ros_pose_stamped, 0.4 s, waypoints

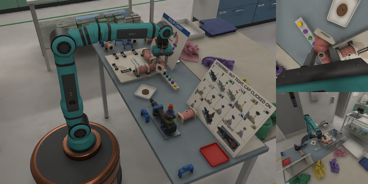R 576 -220 987, -1 -1 -100, -81 59 0, 39. Base. Camera -420 -1108 1848, 52 58 -63, 74 -67 0
pose: {position: {x: 0.5760, y: -0.2197, z: 0.9868}, orientation: {x: 0.452, y: -0.892, z: 0.005, w: 0.006}}
gripper: {position: 0.0392}
base: {forward: 0.0000, left: 0.0000, turn_left: 0.000}

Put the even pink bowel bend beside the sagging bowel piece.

pose: {position: {x: 0.6340, y: -0.0645, z: 0.9855}, orientation: {x: 0.647, y: -0.763, z: 0.003, w: 0.002}}
gripper: {position: 0.0294}
